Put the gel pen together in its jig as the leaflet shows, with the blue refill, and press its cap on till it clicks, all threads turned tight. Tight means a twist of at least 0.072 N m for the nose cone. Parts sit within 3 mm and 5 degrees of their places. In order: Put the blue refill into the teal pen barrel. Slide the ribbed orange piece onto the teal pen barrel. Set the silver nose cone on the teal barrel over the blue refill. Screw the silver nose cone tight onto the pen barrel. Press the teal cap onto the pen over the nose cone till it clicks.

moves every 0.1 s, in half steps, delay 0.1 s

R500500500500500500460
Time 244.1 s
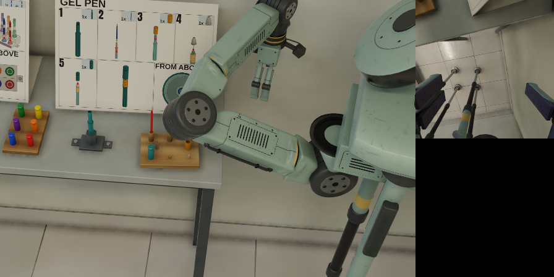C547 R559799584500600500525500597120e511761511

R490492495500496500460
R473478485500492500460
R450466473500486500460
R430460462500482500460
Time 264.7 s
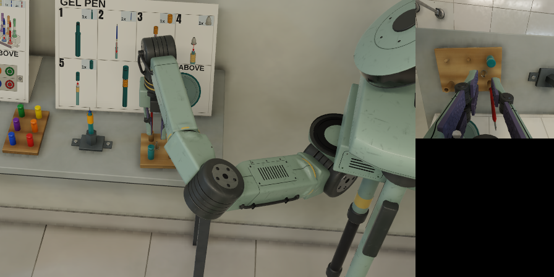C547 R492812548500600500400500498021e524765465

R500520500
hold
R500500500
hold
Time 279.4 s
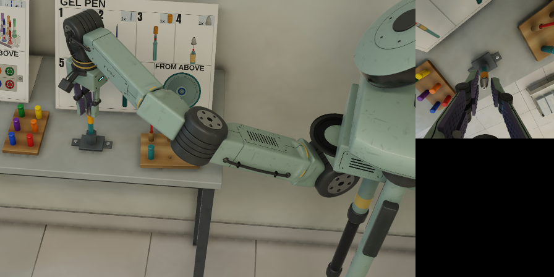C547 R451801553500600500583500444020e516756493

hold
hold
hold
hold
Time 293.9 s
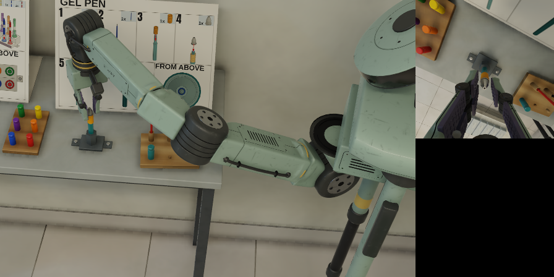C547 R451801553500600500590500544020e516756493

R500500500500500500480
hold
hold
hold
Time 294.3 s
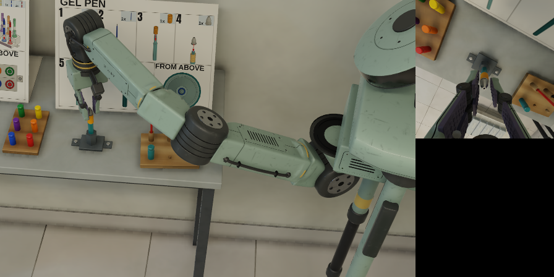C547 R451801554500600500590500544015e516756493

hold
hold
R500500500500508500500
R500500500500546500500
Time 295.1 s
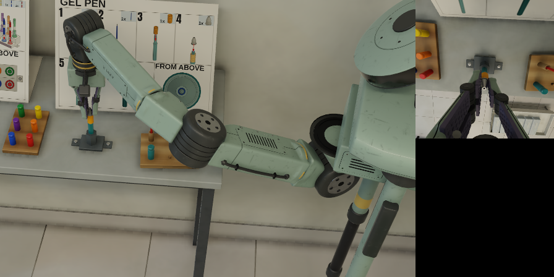C547 R451801553500600500600500494010e515758492

R499504498500614500500
R498506501500610500500
R498506501500610500500
R498508501501612502500
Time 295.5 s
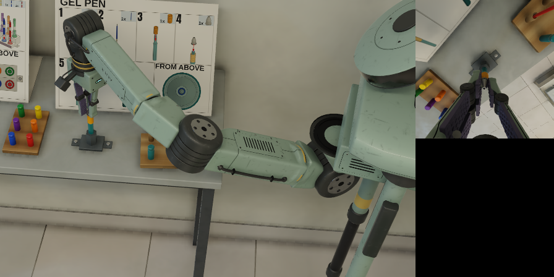C547 R451802553500600500565500424010e513761492

R498508501501614502500
R498508501500612500500
R498510501500610500500
R498510501500610500500
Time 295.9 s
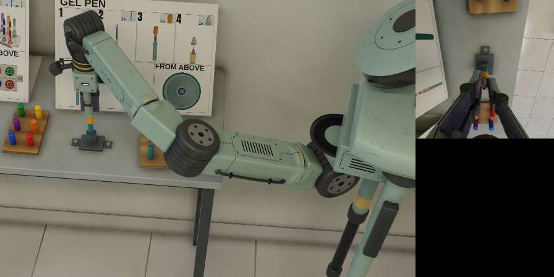C547 R451802553500600500490500400010e512764492

R498512501500614500500
R498512501500614500500
R499512502500612500500
R499514502500610500500
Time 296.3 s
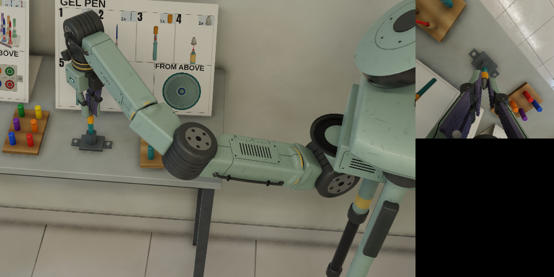C547 R450802553499600500421500438010e511767492

R499514502500612500500
R499516502500610500500
R499516502498610501500e499502498
R499518502498612501500e501498498
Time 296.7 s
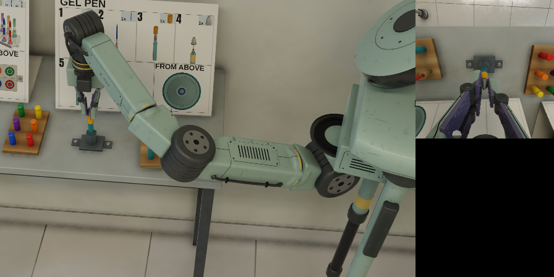C547 R450802553499600501401499513010e510769492

R501518502499614498500e499504498
R500518500499614498500
R499518502499608498500
R499518502500568500500
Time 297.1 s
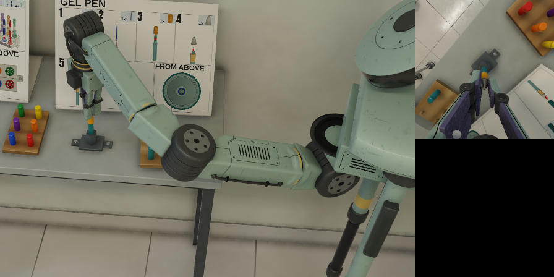C547 R451802553500600500441500580011e510769492

R498518501500528500500
R498518501
hold
hold
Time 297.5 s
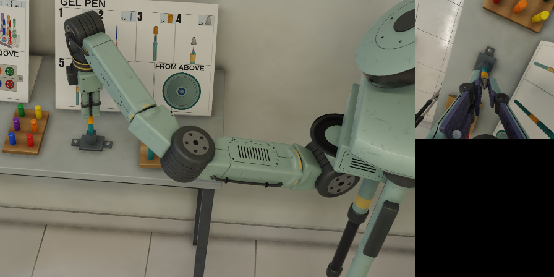C547 R451802554499600500467500594011e510769492

R498518501499520498500
R498518501499536498500
R498518501499530498500
hold
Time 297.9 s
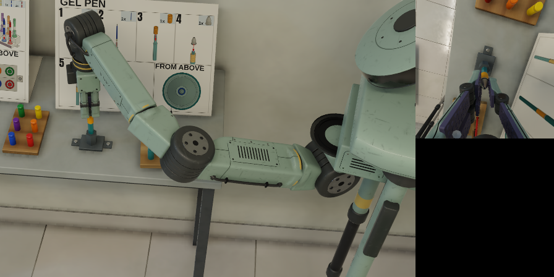C547 R451802553499600500483500598011e510770492

hold
R499518502500518500500e503494495
R499518502500534500500e505490494
R498518501499528498500e505496494
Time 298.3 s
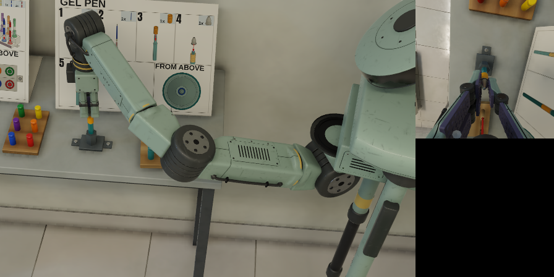C547 R451802554499600500493500600010e510769492

hold
hold
hold
R501518502499518498500
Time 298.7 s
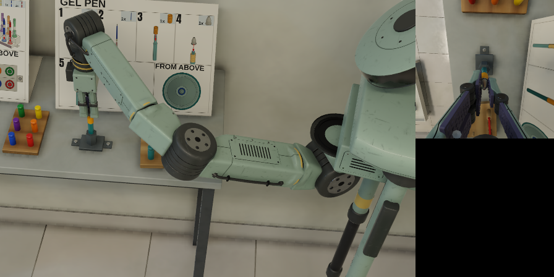C547 R451802554499600500502500600010e511767492

R501518502500534500500
R501518502500530500500
R498518501
hold
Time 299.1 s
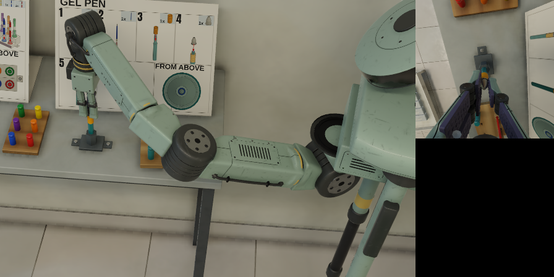C547 R451802554499600500518500598010e511768491

hold
R499518502499520498500
R499518502499536498500
R499518502499530498500
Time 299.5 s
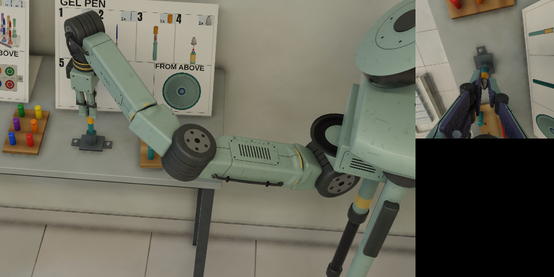C547 R451802554499600500527500596010e511768492

hold
hold
hold
R498518501500500500517
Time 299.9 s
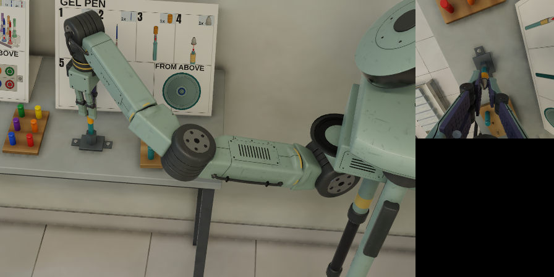C547 R451802554500600500536500593011e511768492

hold
hold
R498518501
hold
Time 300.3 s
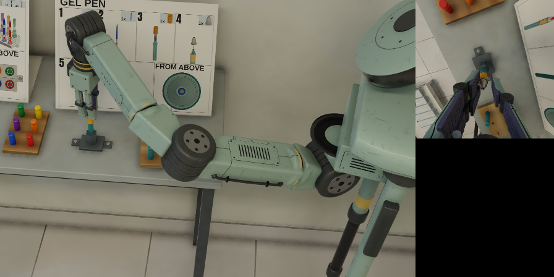C547 R451802554499600500536500593025e511768492

hold
R499500502
R501474502
R504454501
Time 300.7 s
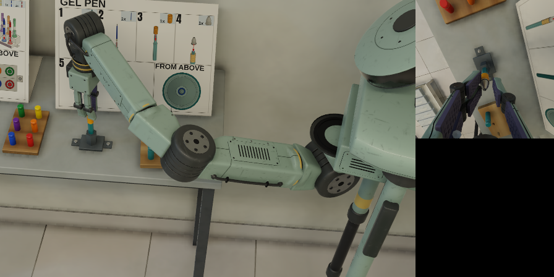C547 R451802554500600500536500593026e511769492

R512450499
R531470491
R559492480
R584514473500498500500
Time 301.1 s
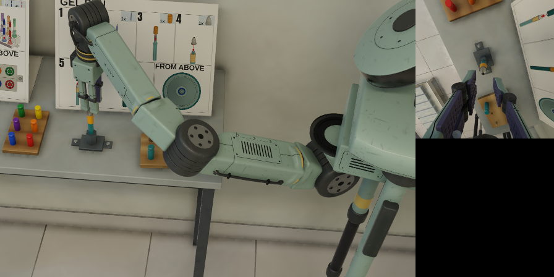C547 R455794552499600500536500593028e512764492

R595530470
R597542469501498498500
R597548469501498496500
R588552472e533512434
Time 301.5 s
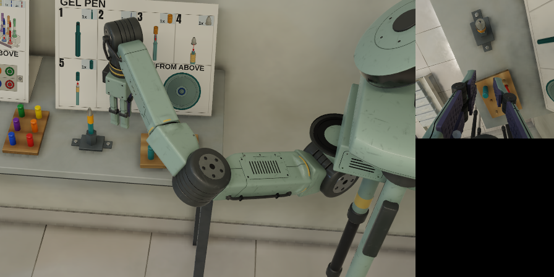C547 R474800546498600500535500594028e518767474

R577554477499498498500e539494442
R554548484e530494460
R531542491
R512528497
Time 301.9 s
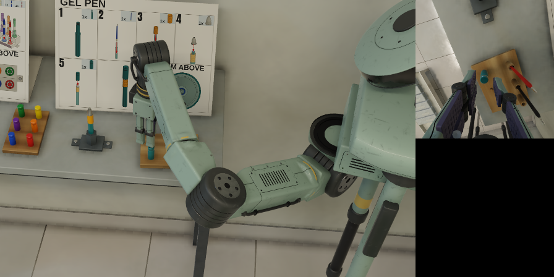C547 R488810542499600500534501594028e525767462

R503514497
hold
hold
hold
R500522500
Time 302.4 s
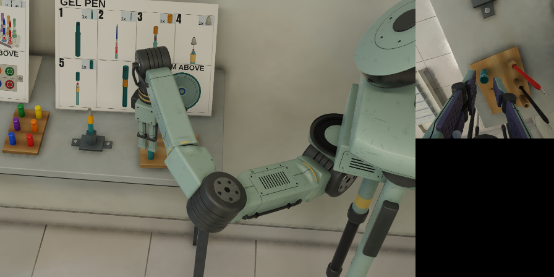C547 R489813542499600500534500594028e526769461

R502540499499500498500
R502542499
R500528500
R500516500
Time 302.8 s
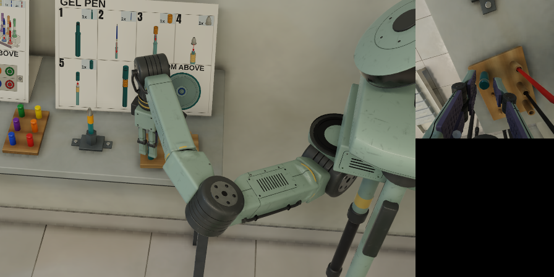C547 R489819542500600500534500594028e525772460

hold
hold
hold
R500500500500500500472
hold
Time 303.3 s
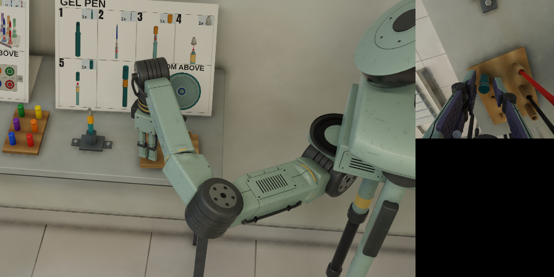C547 R489821542500600500534500594028e525773460

hold
hold
hold
hold
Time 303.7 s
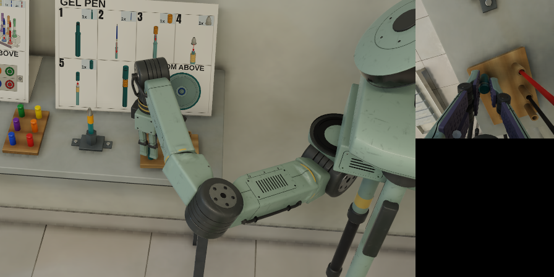C547 R489821542500600500534500594015e525773460

R500484500
R498458501
R487432504
R467418510
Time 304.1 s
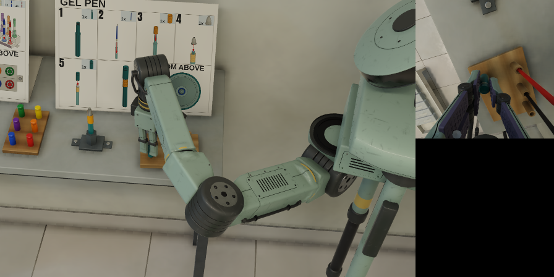C547 R489817542500600500534500594014e525771460

R446416516500500500500
R432422522
R420432526
R412440528
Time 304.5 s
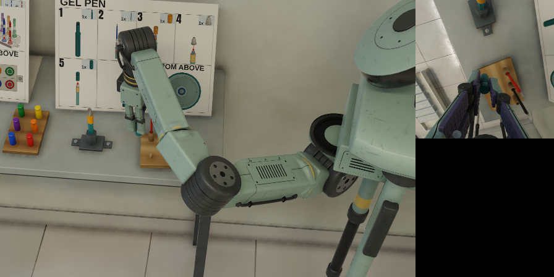C547 R479800545501600500534500594014e522764469

R410452529
R410462529
R418476524
R429492521
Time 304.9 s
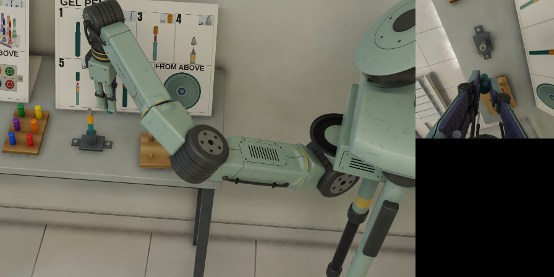C547 R461789550502600500534499594014e516760486

R452512514
R477524507
R492524502
R498514499
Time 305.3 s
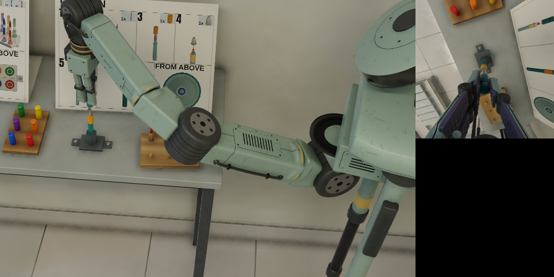C547 R451790554501600500534500594014e512761496

hold
hold
hold
R500506500
R500514500
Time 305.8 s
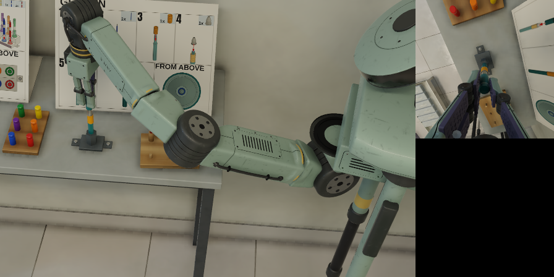C547 R450792553500600500533500594014e512762496

R500518500
R500516500
R500514500
R500512500
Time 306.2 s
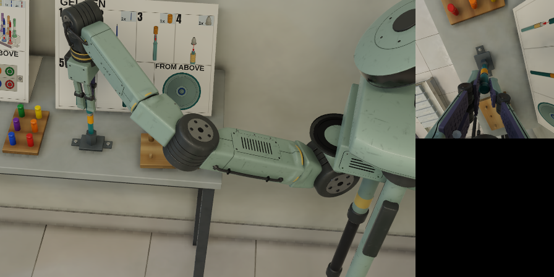C547 R450795554500600500534500594014e512763494

R500512500
R500512500
R500514500
R500516500
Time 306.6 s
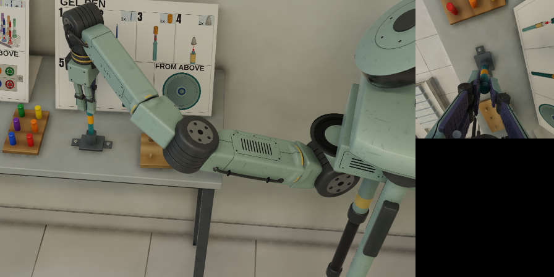C547 R451797553500600500533500594014e512764494

R498516501
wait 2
R498508501
R498502499
R498496501
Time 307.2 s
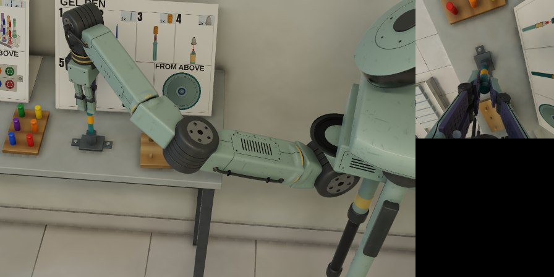C547 R451797554500600500533500594014e512764494

R500492500
R500492500
hold
hold
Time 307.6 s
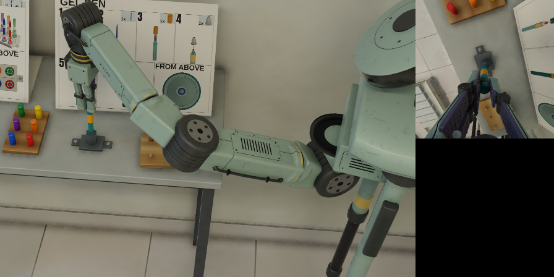C547 R450796553501600500533500594014e512764494

hold
R500504500
R500508500
hold
hold
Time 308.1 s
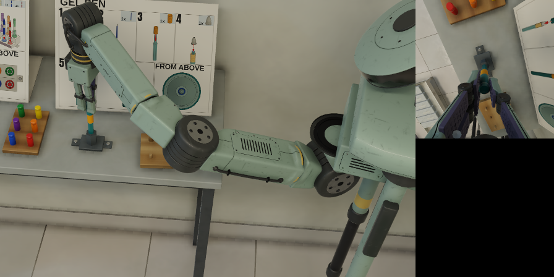C547 R451797554500600500533500594014e512764494

R500502500
R500502500501500502500
hold
hold
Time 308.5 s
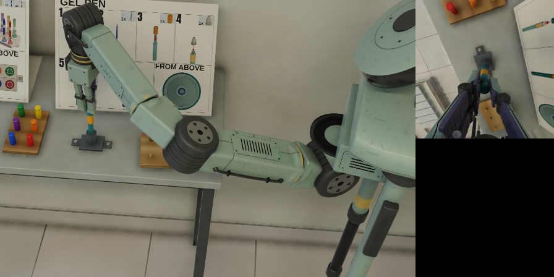C547 R451797553500600500533500594014e512764494

R498502501500500500535
hold
hold
hold
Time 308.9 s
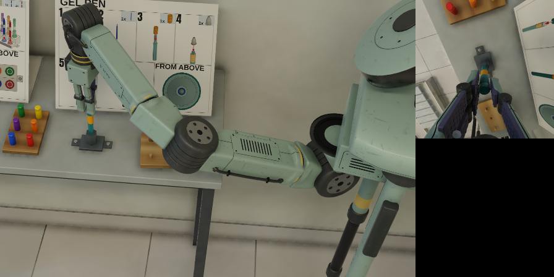C547 R450797554500600500533500594021e512764494

hold
hold
hold
hold
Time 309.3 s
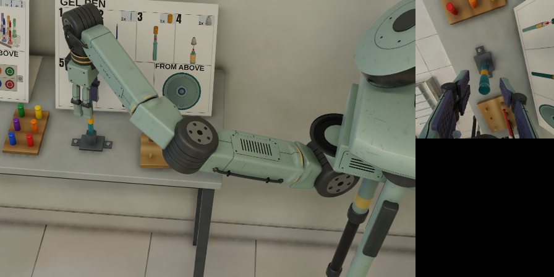C547 R450797554500600500533500594050e512764494

R500494500
R500472500
R500446500
R502428499
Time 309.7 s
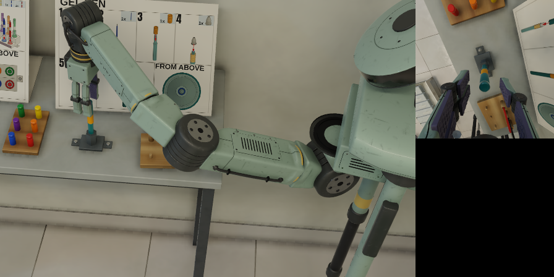C547 R450793553500600500533500594050e512763494

R502428499
R500442500
R500460500
R500480500
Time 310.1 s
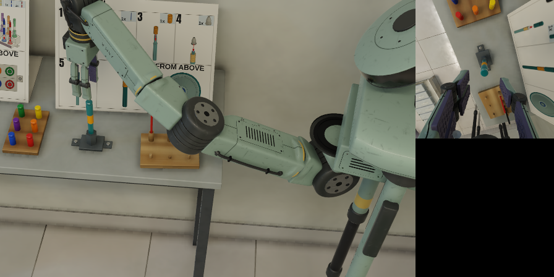C547 R451780553500600500533500594050e514757500

hold
hold
hold
hold
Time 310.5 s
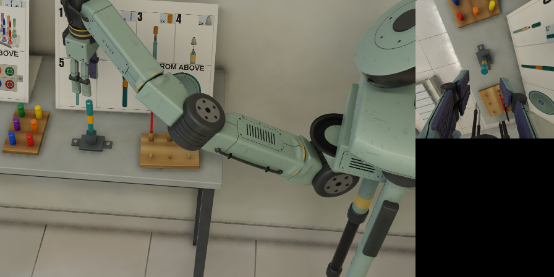C547 R451778553500600500533500594050e514755502

hold
hold
hold
hold
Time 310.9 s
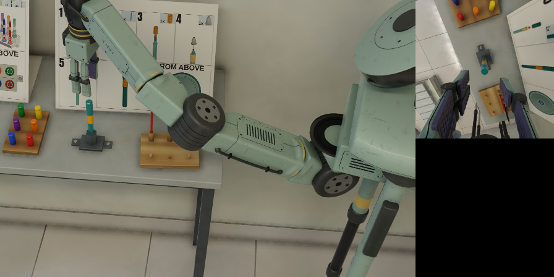C547 R451778553500600500533500594050e514755502

hold
hold
hold
hold
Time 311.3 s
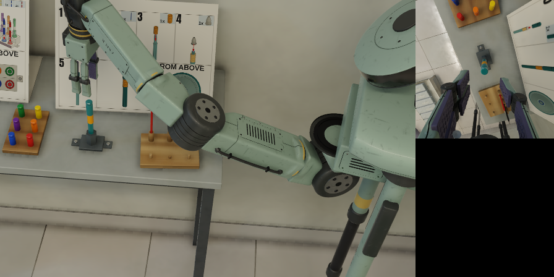C547 R451778553500600500533500594050e514755502

done
